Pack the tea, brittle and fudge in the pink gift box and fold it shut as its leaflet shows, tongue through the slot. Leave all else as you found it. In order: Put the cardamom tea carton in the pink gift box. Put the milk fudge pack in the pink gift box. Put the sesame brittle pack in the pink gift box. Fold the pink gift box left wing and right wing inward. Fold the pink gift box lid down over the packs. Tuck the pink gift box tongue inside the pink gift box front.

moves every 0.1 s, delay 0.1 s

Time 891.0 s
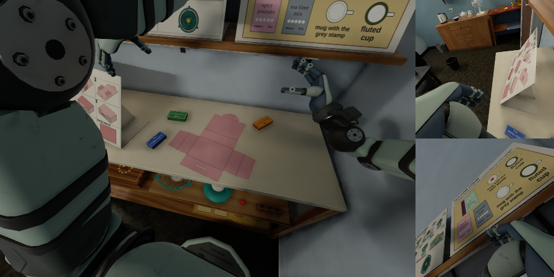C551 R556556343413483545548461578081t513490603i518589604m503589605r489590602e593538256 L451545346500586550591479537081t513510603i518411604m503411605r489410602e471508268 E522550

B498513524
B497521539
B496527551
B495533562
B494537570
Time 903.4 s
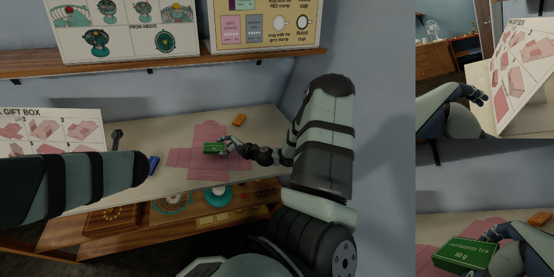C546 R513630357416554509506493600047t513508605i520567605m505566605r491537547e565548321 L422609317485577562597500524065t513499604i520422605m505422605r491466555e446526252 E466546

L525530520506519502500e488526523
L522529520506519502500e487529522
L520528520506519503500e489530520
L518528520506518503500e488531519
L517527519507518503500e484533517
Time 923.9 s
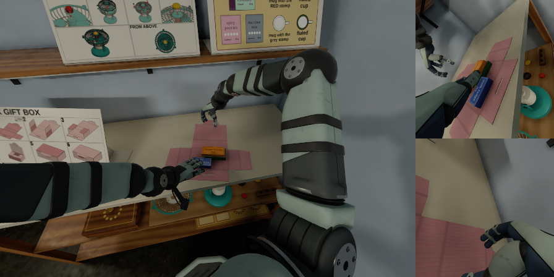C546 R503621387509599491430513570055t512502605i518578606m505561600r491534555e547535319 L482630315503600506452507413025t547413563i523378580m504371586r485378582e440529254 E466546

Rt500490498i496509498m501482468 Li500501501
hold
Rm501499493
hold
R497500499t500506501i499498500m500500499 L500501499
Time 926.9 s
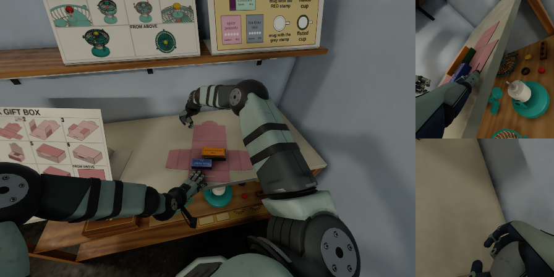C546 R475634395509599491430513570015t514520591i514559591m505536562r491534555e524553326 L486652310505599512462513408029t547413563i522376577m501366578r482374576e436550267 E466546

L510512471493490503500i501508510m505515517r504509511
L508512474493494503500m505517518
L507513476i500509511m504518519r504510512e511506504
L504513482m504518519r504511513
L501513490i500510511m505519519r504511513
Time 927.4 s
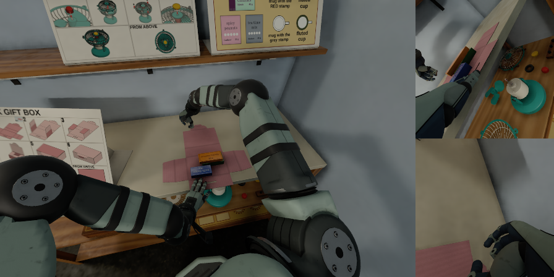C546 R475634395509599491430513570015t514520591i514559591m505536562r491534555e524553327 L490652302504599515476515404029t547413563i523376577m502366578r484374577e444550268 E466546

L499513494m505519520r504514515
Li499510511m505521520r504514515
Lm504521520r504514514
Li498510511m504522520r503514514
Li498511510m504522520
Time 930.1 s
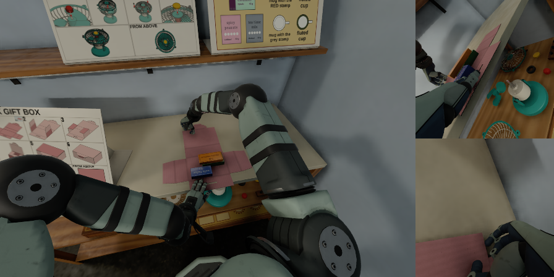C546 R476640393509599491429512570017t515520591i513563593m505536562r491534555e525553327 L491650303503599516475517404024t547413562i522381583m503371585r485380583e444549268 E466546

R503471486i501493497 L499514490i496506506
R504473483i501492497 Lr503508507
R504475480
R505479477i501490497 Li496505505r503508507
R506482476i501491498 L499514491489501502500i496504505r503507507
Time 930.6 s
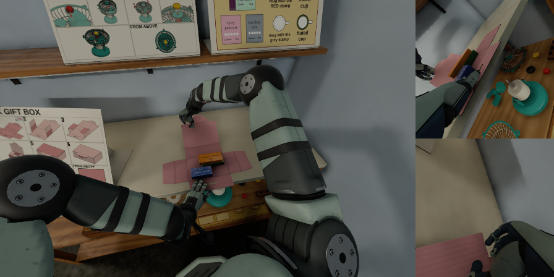C546 R477625386508599492429512570016t515520591i514561591m505536562r491534555e530540321 L490650303503599516475516405024t547413562i522381583m503371585r485380583e444549268 E466546

R504486486i501493498 Li496504504
R501495503 Lr503507507
R499501517501498496500 Li496504504r503506506
R500502520504493492500i500498500
R502499518507490489500i500500501 Li496504504
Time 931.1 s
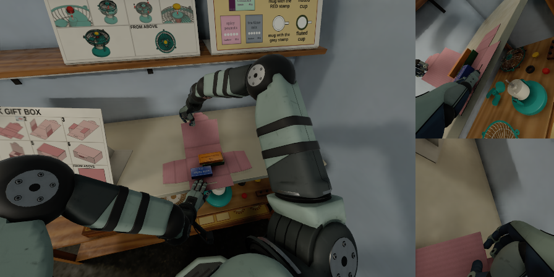C546 R478621387512599493428514568012t515520591i515554589m505536562r491534555e527540321 L490650303503599516475516404025t547413562i522380582m504371585r486379583e443549268 E466546

R504499516509489487500i499504502 Lm505527520
R504499515509488486500i499505502 Li496503503
R504500515508488486500
R505500516508488486500 Lr502505505
R506501517509489487500
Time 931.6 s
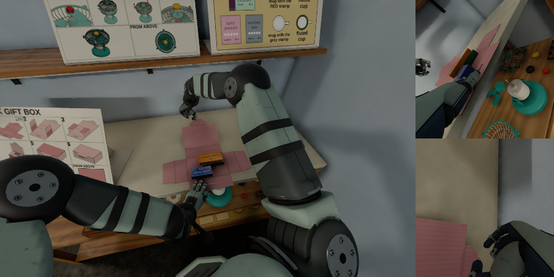C546 R481621396535593511419524554015t514520591i514558592m505536562r491534555e517543320 L490650303503599516475516404025t547413562i522380582m504370585r486379583e444549268 E466546

R508501518509489487500 Li496503503m505527520
R509503519508489486500
R511506522507490488500
R515511524505493493500
R514511520503497497500 Li497503503
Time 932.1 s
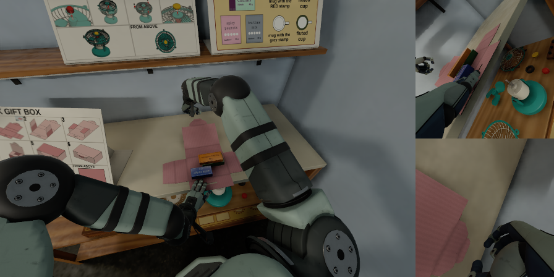C546 R486622406550581530417535543015t515520591i514559592m505536562r491534555e511549321 L490650303503599515475516404025t547413562i522380582m504370584r486379582e444549268 E466546

R508506510501499499500 Lm505528521
Lr501505505
hold
Lm504529521
R501507498 L500513492
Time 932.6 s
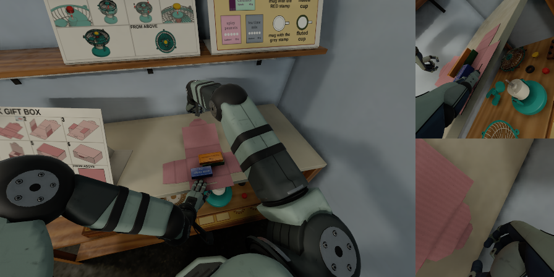C546 R489624411551579534417537541015t515520591i514559592m505536562r491534555e512554323 L490650303503599515475516404025t547413562i522380581m504370584r486379582e444549268 E466546

R503520496
R504526491500499500500 Li498503503
R504520486
R503513487500498500500 Lm504530522
R501512492500497500500
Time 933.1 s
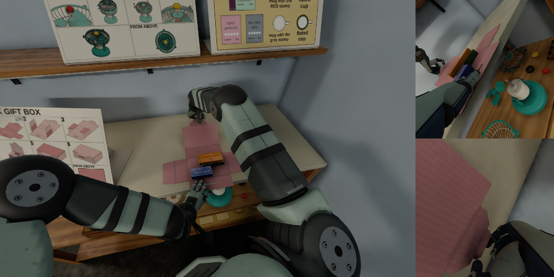C546 R491633407551579534416536541015t515520591i514559592m505536562r491534555e512553323 L490650302503599515475516404025t547413562i522380581m504370584r486379582e444549268 E466546

R501515497500496500500 Lr501504505
R500517500500495500500
R500517502500494501500 Li499503503m504531522
R500514502501494504500 Lr500504504
R500511501502494508500
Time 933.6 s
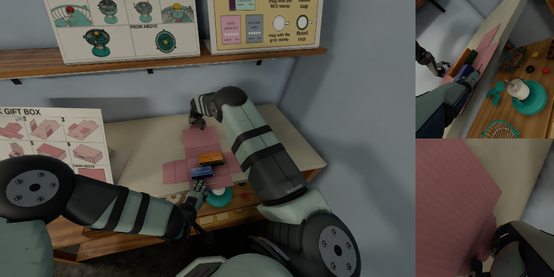C546 R491641407547579539413535534015t514520591i514559592m505537563r491534555e514557325 L490650303504599515475516404025t547413562i522380581m504370584r486378582e444549268 E466546

R500507500502493513500t499500500e526501510 Li499503504
R499505499502493517500
R500505500503493518500
R499505500503493518500 Li499503503
R499505500502492516500t500499501i500500499 Li499502503
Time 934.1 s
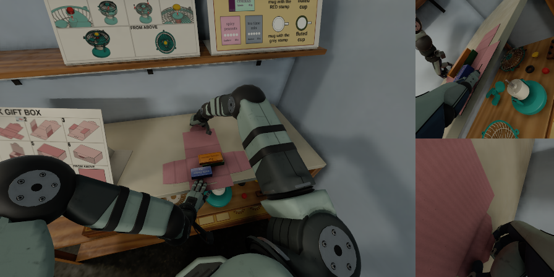C546 R490644408521586547404510524015t514520590i514559592m505537563r491534555e528558330 L490651303503599515475516404025t547413562i522380582m504370584r485379582e443549269 E466546

R499505498501488514500
R499504497500484510500
R499503496500482507500 Li499502502
R499504496499482505500t501499502 Li499503503
R500504495499482502500t502499503 Li499502502
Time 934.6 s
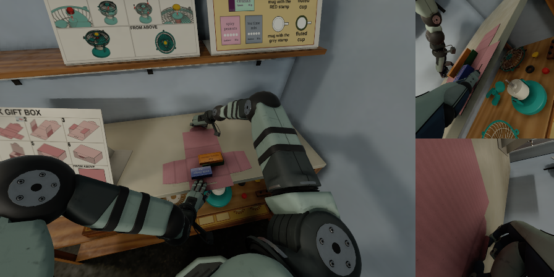C546 R489644407493586550400491501015t513520589i514560592m505537563r491534555e537567333 L490651303503599515475516404025t547413562i522379582m504370584r485378582e443549269 E466546

R501505495498482496500i500498499 Li499502501
R500501494498488493500t502498502 Li499502502r501504504
R500493495499497495500t502498502
R501484496501504498500 Li499503503
R501478497502507499500t500500499i500499500 Li499502502m503531522
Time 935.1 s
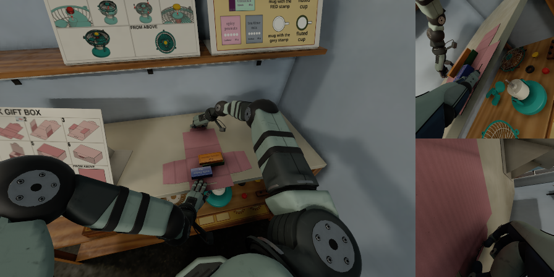C546 R489643405489588547401497483016t515519592i514558591m505537563r491534555e537565332 L490651302504599515475516404025t547413562i522379581m504370584r486378582e444549268 E466546

R500482498501506499500t499501499i500500501
R500491499i500501501 Li499503503
hold
Rt500500499
Li500503504
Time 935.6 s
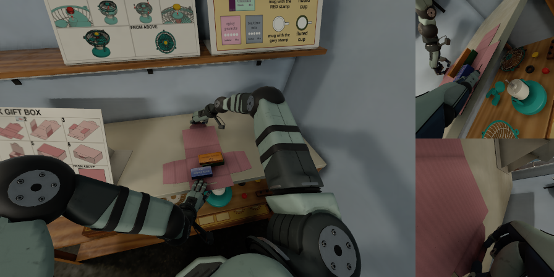C546 R489637405493587548401498490016t514520591i514559592m505537563r491534555e537559331 L490651303503599515475516404025t547413562i522380581m504370584r485379582e444549268 E466546

hold
Li500503503
R499500499 Li499502503r500503504
hold
hold
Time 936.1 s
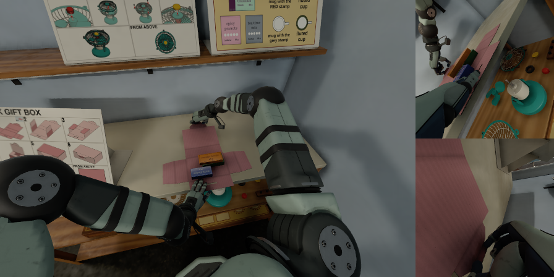C546 R489637405493587548401498490016t514519590i514559592m505537563r491534555e537559331 L490651302503599515475516404025t547413562i522379582m504370584r485378582e444549268 E466546

Li500502502
Lr500504504
R499499499500501500500 L500512492i499503503e495506502
R501497497500507500500 L500502492i499502501e488503499
R503494495500513500500 L499492492e484497496
R504492493500516500500 L498483492m503528520r501502502e486489492
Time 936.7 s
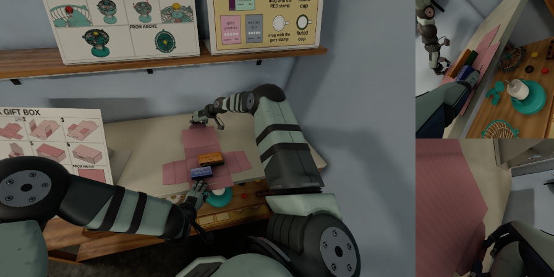C547 R490636403497588548400497499016t514519590i514559592m505537563r491534555e536554328 L490648301503599512475513404021t547413562i522383586m505376591r485381585e440549267 E466546

R505491492500516500500 L496477492i500498497m502527516r500498498
R505492491500517499500 L489472492i501497496m500516509r500497496
R506492492501517499500 L481467492m500503502
R508491492501517499500 L475465491m498478487r500498498e475469471
R511491492500516500500 L476467490m497474482
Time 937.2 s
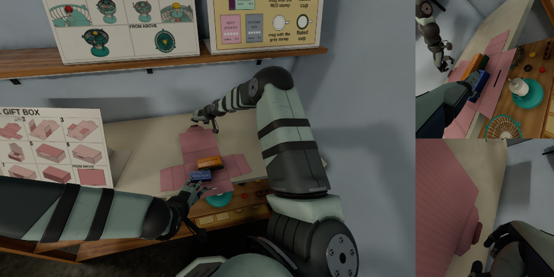C546 R493632400512587547404498529016t514519590i514559592m505537563r491534555e534543323 L483633298502600507474507404012t547413562i522383585m506393603r485379582e431536257 E466546

R519490491500511500500 L485478493m497479484
R528489490500505500500 Lm499490491
R537487489 Lm500496496
R539487489 Lm500499498
R525491491
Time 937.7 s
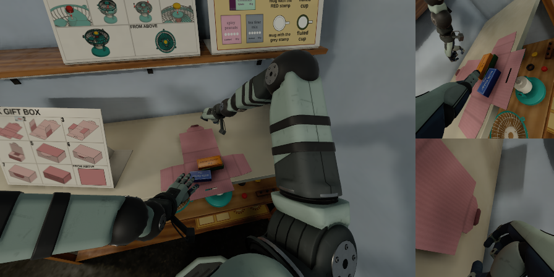C546 R506627396517587545408497539016t514519590i514559592m505537563r491534555e540536319 L480628296502600506474507404023t547413562i522383585m504371586r485378582e427531251 E466546

Li500497497
Lm500501500
Lm500501500
Li500498497m500501500
Li500498497m500496495
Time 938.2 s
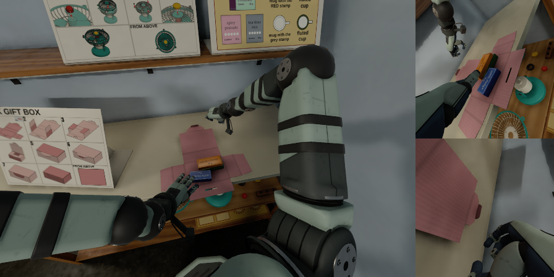C546 R511625394517588545408497539016t514519590i514559592m505537563r491534555e544533317 L479628296502600506474507404022t547413562i522380582m504376592r485378582e427531252 E466546

R501499498
R501498498 Li500499498
Lm500496495
R500499499
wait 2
Lt502502501i500499499m500500499
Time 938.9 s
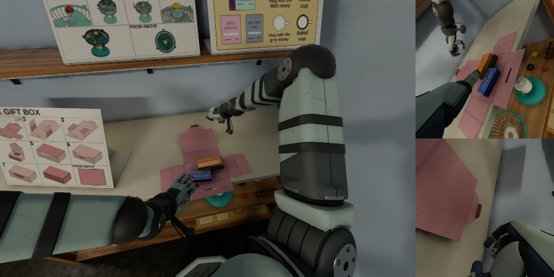C546 R511625394517588545408497539016t514519590i514559592m505537563r491534555e544533317 L479628296502600506474507404022t547413562i522381584m504374589r485378582e427531252 E466546

Lt515516510i497505506m499517511r500508507
Lt518540525i494517514m499559514r502539520
Lt501564537i492522516m501583486r505576505
Lt465577534i494523514m502568462r506576471
Lt454562519i497516508m503532460r504549457
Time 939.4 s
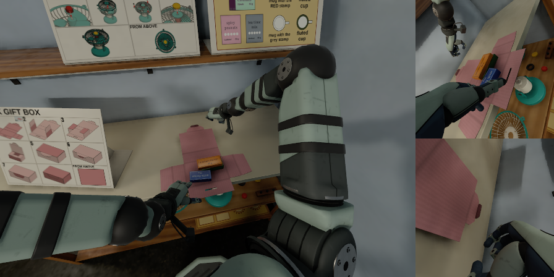C546 R511625394517588545408497539016t514519590i514559592m505537563r491534555e544533317 L479628296502600506474507404029t554471599i514402600m504457584r490452590e427531252 E466546

Lt463537505i499509504
Lt482518497m500501493
Lt493508498r500500495
R504498494498500501500t499497500i499504500 L499499503501504500500t494497500i500503501
R512497487494499504500t499493501i499507500 L496498510501512502500t495492498i499506501
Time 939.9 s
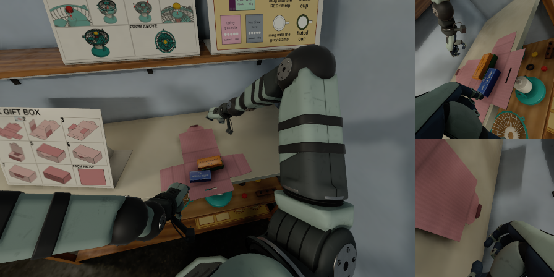C546 R511625394516588545408497539017t514519590i514560592m505537563r491534555e545533317 L479628297502600507472507404059t516509604i513412604m505463563r492467556e426532252 E466546

R518497480490499506500t498492501i499508500 L494497516502518503500t497488494i500509499
R519497478489498507500t499494500e531500494 L494497519502520503500t499488488i500510493
R519497479489498507500 L494497519502520502500t500489488i500510489
R519497479489498507500 L494497518502520503500t500495493i500509488
R519497479489498507500 L493497518502520503500t500496496i500503494
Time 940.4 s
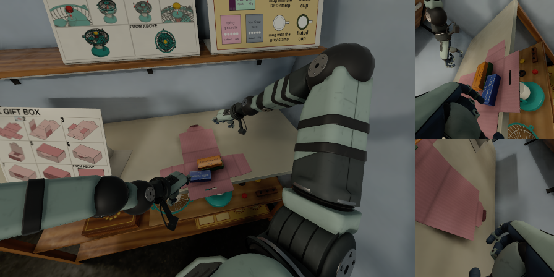C546 R521624383504596528407493537028t513511591i513567592m505537563r491534555e560532313 L476626307499600510441507420032t513491592i513429595m505463563r492467556e415538250 E466546

R518497479489498507500 L494497518502520503500i500504496
R518499479489498507500 L494497518502520503500t500497499i500502500m500500499r500500499
R517500479490499506500 L494497518502519503500t499500500i500501499m501500500
R517501479491499505500 L493497518502519502500t499500500i500501500m501500500
R515502480492499505500 L492497519502520502500t500501500m500500501
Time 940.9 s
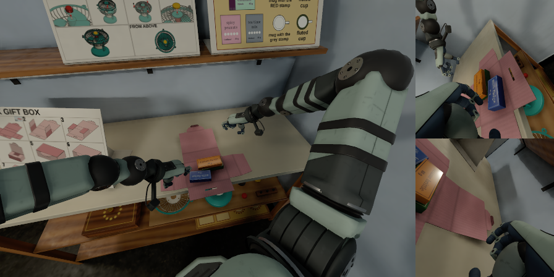C546 R529624372492599510407489536029t513511591i513567592m505537563r491534555e571533309 L473625317498599513416505446029t513489591i513432592m506464562r492467555e413542252 E466546

R514505480494499504500e507502498 L491499518502520503500m499500500r500500501
R513508480e498498500 L489502517502520503500t501500500
R512510480e493496501 L487504515500515502500
R511510480e492497502 L484507513496508499500
R511510480e492498503 L482510511494503498500
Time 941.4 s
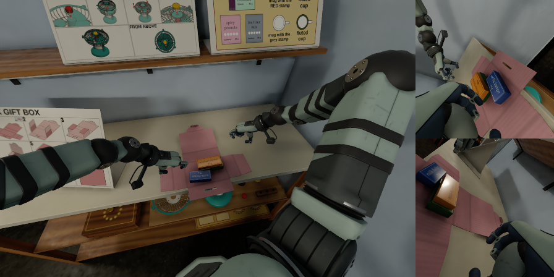C546 R536629361488599504407487536029t513511591i513567592m505537563r491534555e571532308 L467626326499599513404503472029t513489591i513432592m505463562r492467556e416547257 E466546

R512512480e492500505 L479513509493501498500
R511512480e492502506 L478514509493500498500
R511511481e495503505 L478516509492500498500
R508508485 L482513507494500498500
R504504492
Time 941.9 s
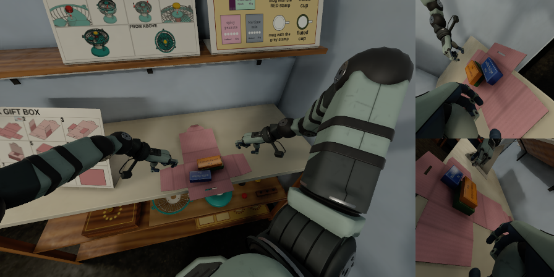C546 R542634352488599505407487536029t513511591i513567592m505537563r491534555e568533309 L457634331503600500404503473028t513489591i513432592m505463562r492467556e417558262 E466546

L498500499
hold
L499499499
hold
hold
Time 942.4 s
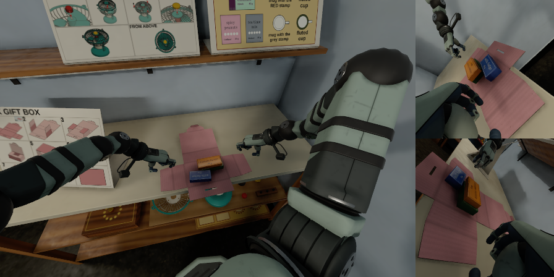C546 R542635352488599504407487536029t513511591i513567592m505537563r491534555e568533310 L456634332503600500404503473028t513489591i513432592m505463562r492467556e417558262 E466546

R499499499
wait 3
R497508491500498500500 L499508483500498500500
R495516484500496500500 L499517470500496500500
R495519487500496500500 L499520475
R497518494 L501518490
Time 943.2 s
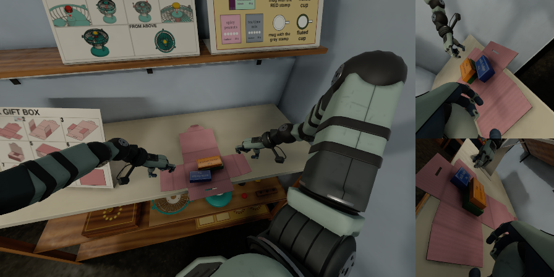C546 R540639348488599504406487532029t513511591i513567592m505537563r491534555e568536312 L456639324503600500405503469028t513489591i513432592m505463562r492467556e412557259 E466546

R499515499 L502514499
R499510499 L502509500
L500503499
R499503498
hold
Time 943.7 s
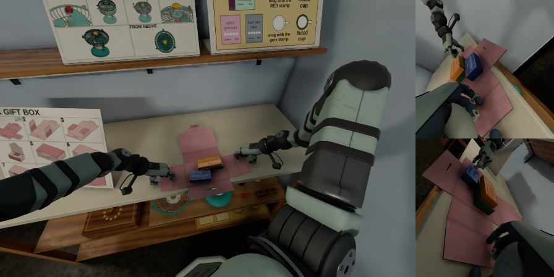C546 R540644348488599504406488531028t512511590i513567592m505537563r491534555e569539315 L456644324503600500405503469028t513489591i513432592m505463562r492467556e412560260 E466546

hold
Rt502499501
hold
L500501499
R500503499
L499501499
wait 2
R500501499 L498498503502498495500
R500499499 L497496506503497491500
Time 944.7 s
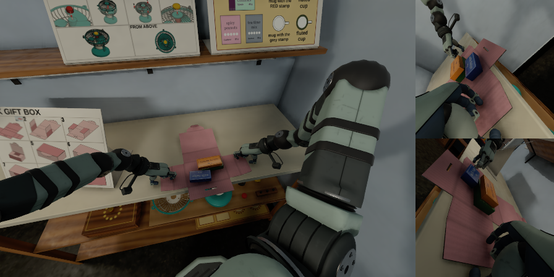C546 R540644348488599504406488531028t513511591i513567592m505537563r491534555e569539315 L456644324504600501405504469028t513489591i513432591m505463562r492467556e411561260 E466546

Rt501499500 L497498504503498493500
R499499498 L500502501t499500500
R500499498 L501502499
hold
hold
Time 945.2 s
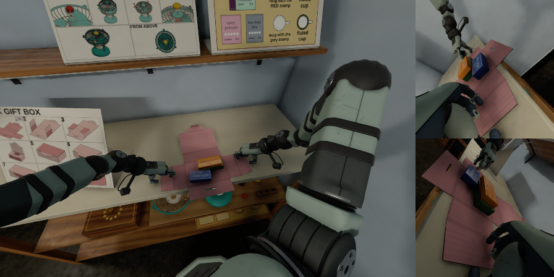C546 R540644348488599504406487531029t514510591i513567592m505537563r491534555e569539314 L456644326511599504406512467028t513489591i513432592m505463562r492467556e409563259 E466546

Rt499500500
Rt499501500
R498500499 L503501500
R497500498 L506501500
R495499497 L508500501
R494498497 L507499500t499500500
R495495498 L505496500
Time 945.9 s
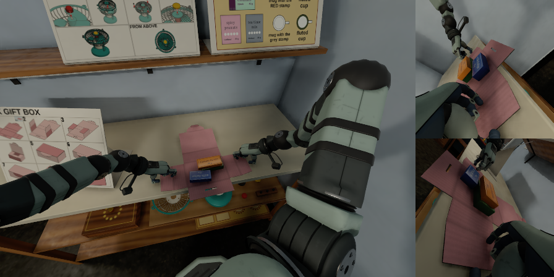C546 R538644347488599504406488531028t512511591i513567592m505537563r491534555e568538314 L458644327511599504406512467029t513489591i513432592m505463562r492467556e410563260 E466546

R496492498 L503493499
R497490498t501501499 L503490499t500499499
R496490498 L504490499
R495490497 L505490499t501498499
R494490497t503502499 L506490500
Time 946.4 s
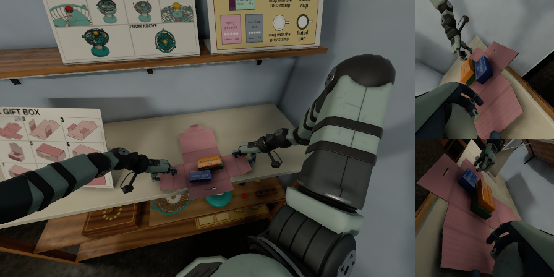C546 R537641347488599504406488531030t511510591i513567592m505537563r491534555e567535312 L459640327511599504406512467030t512491591i513432592m505463562r492467556e410561259 E466546

R493490497 L507490500t501497498
R493491497 L508491500t501496498
Rt504503499
R499499498t504503499 L503499498
R504506500t504502499 L498506497t500497499
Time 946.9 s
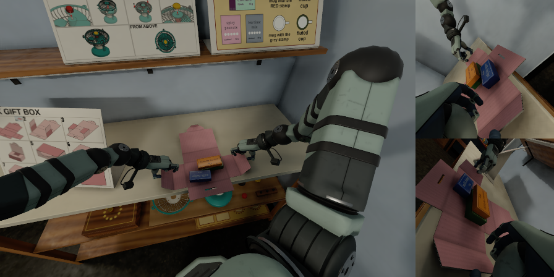C546 R536637347488599504406488531029t511511590i513567592m505537563r491534555e565532311 L460636327511599504406512467028t513489590i513432592m505463562r492467556e411559259 E466546

R508511501t504502499 L493512496
R508514501t504501499 L492515496
R506513500t501500500i500498500 L494514496t501500500i500502500e496512501
R503509498t499500500 L497509497t501500500r500500499e497512502
R500505497t498503500i500495499m500500498r500500499 L500505498t500497500i500505499m501500498r500500498e500507502
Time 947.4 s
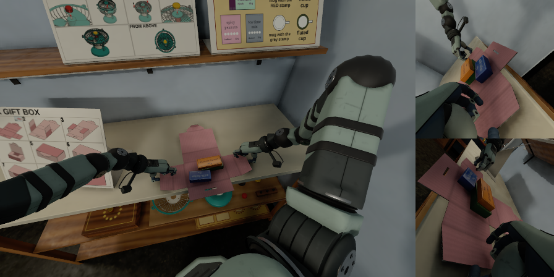C546 R539642347488599503406487531026t515513590i513567592m505537563r491534555e568537313 L457642326512599504406512467026t513487590i513433592m505463562r492467556e409562259 E466546

R496502496t499505500i501494499m500500497r500500497 L503502499t500496500i501505499m501500497r500500497
R493499495t499499501i500499500m500500501r501500500 L507498500t500495500i501505499
R492494495500496499500i500498501m500500502r500500501 L508494501501500501500t501493499i501505499m500500497r500500498
R493490495500492498500t500499500i500499500m500500501 L507490500502500502500m500500497r500500498
R493484494500490498500t501505499i501495499m500500498r500500499 L507485499503501502500t501494499i501504499r500500498
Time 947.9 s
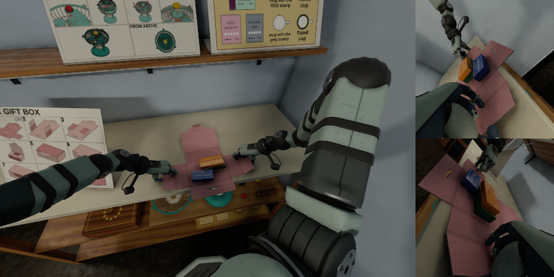C546 R537642346489599503405488528024t512513591i514562592m505536562r492534555e566536313 L459642327511599505406511467018t513483590i514441590m506463559r492466553e410562259 E466546

R492480493500490499500t501507499i501494498m500500497r500500497 L508481499503501502500i500503500m500500497r500500498
R490476493500489499500t501509498i501493497m500500497 L511476501503501503500t501496500i500501500r500500498
R487474493500489498500t501505499i500497499m500500497r500500498 L514474502502501503500i500501501r500499499
R485477493500490498500t501505499i500498499m500500497r500500498 L516476502502501503500t501496500i500501500m500499500
R484480493500490499500t501501500i500500501r500500498 L515480501503501502500i500502500m500500501r500499500
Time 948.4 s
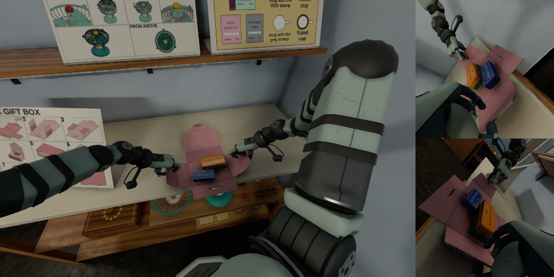C546 R532631343491600501401491509013t513520589i515555589m505537558r491534552e558527309 L465631328506599509405509469013t514479590i515444590m506463555r492466550e414553259 E466546

R487485493500490499500t500502500i500499500m500500497r500500498 L513485501503501502500t500495499i500503499m500500501
R489488494500490499500t500500499i500501501r500500498 L510489501503501502500t500495499i500504500m499500500r500499499
R493492496500490500500t500502499i500499500m500500498r500501498 L507493500503501501500t500495498i500504499m500500499
R496495497500490500500t500500499i500501500m500500498r500501498 L504496499503501500500t501496499r500499499
R498498498499494501500t500502499i500499499r500501498 L502498499t501495499i501504499m500500498r500500499
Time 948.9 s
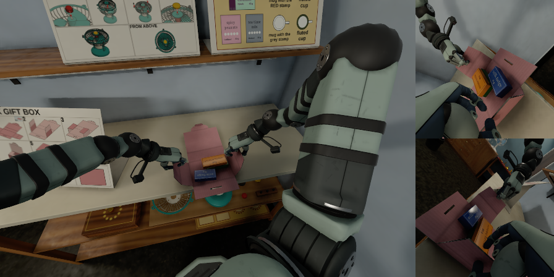C546 R526626341492600500401493493013t514521590i515555590m505537555r491534549e555525307 L470625329503599513405507471006t514474589i515448590m505463556r492465549e417549259 E466546

R499499498499498502500t500502499i500499499m500501498r500501498 L500499499502500499500t501496499r500500499
Rt501506499i501492498 Lt501494498i501505499m500499499
Rt501508499r500501499 L500500498500500499500t501494498i501505499
Rt501508498i501493499 Lt501494499i501505499m500499499r500499499
Rt501507498i500496500 Li500503500m500500499
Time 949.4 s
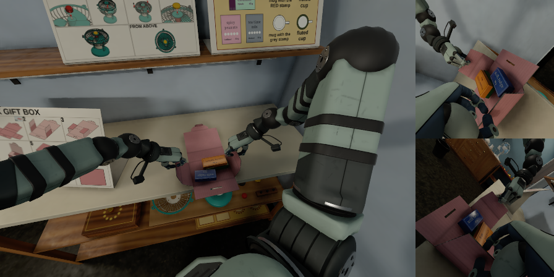C546 R526625341491600498401490487003t514527589i516548588m505538553r491536547e555526308 L470625329505599515404509472000t515467587i517455588m505462554r492464548e416549258 E466546

Rt501506498i501496500 L500499499t500496500i500503500
Rt501506498i501496500 Lt500495499i500504499
R500500499t501507498i501496500 Lt501493498i501506498
R500500499t501507498i500496500 Li501507497
Rt501508497i500495499 Lt501492497i501507496
